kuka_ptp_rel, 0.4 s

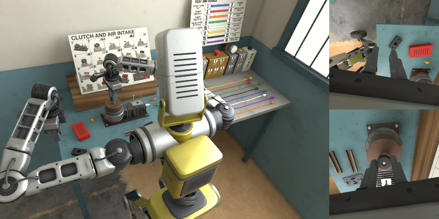R joints 97 -8 -88 55 -85 95 147, 488 84 912, 0 0 -100, 100 10 0, 27. L joints 113 90 -85 124 -73 113 -67, 285 375 977, 0 0 -100, 97 -26 0, 23. Torso joints 304. Base. Camera -381 362 1696, 60 -42 -68, -49 -87 10

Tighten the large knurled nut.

R: PTP_REL {A1 0.04, A2 0.01, A3 0.00, A4 0.20, A5 0.04, A6 0.17, A7 0.16}
R: GRIP(42.0)
